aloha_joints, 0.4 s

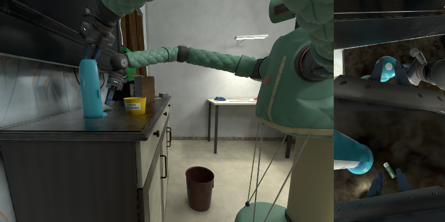R joints 107 14 -113 75 104 -58 -157, 961 80 995, 28 20 -94, 56 -83 -1, 35. L joints 106 44 -92 92 82 -59 -151, 964 191 1191, 63 -28 -72, -41 -91 0, 28. Torso joints 604. Base. Camera 598 786 1077, 9 -98 -17, -100 -9 -2
[1.848, 0.770, -1.605, 1.604, 1.429, -1.030, -2.644, 0.26, 1.871, 0.249, -1.979, 1.308, 1.807, -1.009, -2.731, 0.31, 0.604, 0.000, 0.000, 0.000]

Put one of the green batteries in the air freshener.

[1.838, 0.765, -1.614, 1.598, 1.434, -1.037, -2.648, 0.26, 1.844, 0.226, -1.995, 1.276, 1.798, -0.988, -2.739, 0.31, 0.605, 0.000, 0.000, 0.000]
